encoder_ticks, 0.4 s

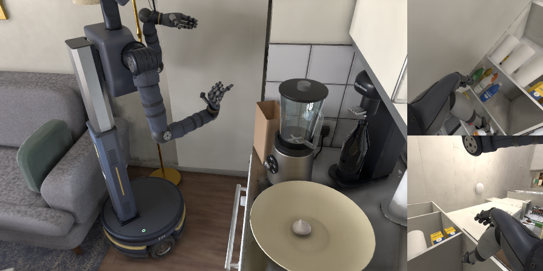R joints -2 12 -9 92 42 102 -7, 414 -345 1111, 53 -44 72, -85 -28 46, 86, tips 15 -4 124, 21 97 126, 4 97 125, -12 98 121, -27 95 107. L joints 44 0 -19 146 -154 105 -84, 438 -2 1310, 24 -93 -27, -97 -26 1, 96, tips 15 12 123, 21 -106 124, 4 -106 125, -13 -107 122, -28 -104 102. Torso joints 773. Camera -331 -1328 1728, 43 69 -59, 83 -56 -5
2029,2182,1941,3092,2526,3207,1968,86,15,-4,124,21,97,126,4,97,125,-12,98,121,-27,95,107,2551,2049,1831,3711,295,3238,1095,96,15,12,123,21,-106,124,4,-106,125,-13,-107,122,-28,-104,102,773

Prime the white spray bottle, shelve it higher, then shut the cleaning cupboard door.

2035,2115,1951,3009,2718,3164,2041,86,15,-4,124,21,97,126,4,97,125,-12,99,122,-28,99,105,2551,2049,1831,3710,295,3238,1095,96,15,12,123,21,-106,124,4,-106,125,-13,-107,122,-28,-104,102,772
